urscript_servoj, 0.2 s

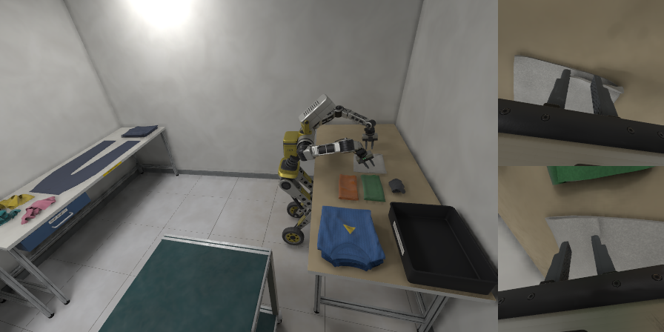R joints 115 21 -125 104 -110 50 2, 525 -54 855, 54 10 -83, -84 0 -55, 31. L joints 109 33 -118 77 -71 73 127, 549 203 868, 8 -4 -100, 100 -2 8, 31. Torso joints 299. Base. Camera 148 -1687 1913, -29 79 -54, 96 26 -13
servoj([2.0054, 0.3581, -2.1804, 1.8178, -1.9173, 0.8786, 0.0433]) # right
rq_move(183) # right
servoj([1.9081, 0.5747, -2.0566, 1.3378, -1.2362, 1.2743, 2.2123]) # left
rq_move(182) # left
set_torso([0.299])
set_base([0.000, 0.000, 0.0000])

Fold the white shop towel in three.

servoj([2.0238, 0.3554, -2.1503, 1.8121, -1.7629, 0.9280, -0.0312]) # right
servoj([1.9268, 0.5920, -2.0626, 1.4141, -1.2428, 1.2805, 2.2559]) # left
